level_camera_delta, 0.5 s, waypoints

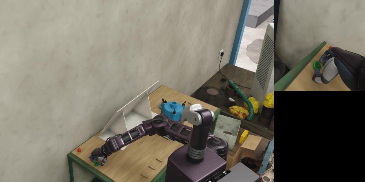R -163 1221 1143, -2 100 1, -89 -2 46, 13, tips 14 21 91, 14 56 92, 5 36 60, -8 34 54, -18 33 49. Base. Camera 1238, 2 54 84, 100 -5 0

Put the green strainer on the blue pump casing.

R502483502500500500487t501503499i501494498m500500495r500500497l500500497 B500500500
